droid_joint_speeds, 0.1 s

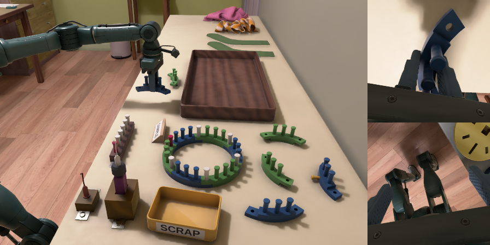R joints 119 66 -80 127 -57 111 -95, 294 -252 227, 0 0 -100, -28 -96 0, 110. L joints 91 58 -86 56 88 -95 -5, 528 513 71, 0 0 -100, -5 -100 0, 25. Torso joints 330. Base. Camera 852 -508 554, -17 84 -52, 98 20 0

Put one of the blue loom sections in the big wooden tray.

[0.00, -0.01, 0.00, 0.00, 0.00, 0.00, 0.01, 0.00, 0.16, -0.02, 0.07, -0.03, -0.05, -0.21, -0.02, 0.99, 0.000, 0.000, 0.000, 0.00]
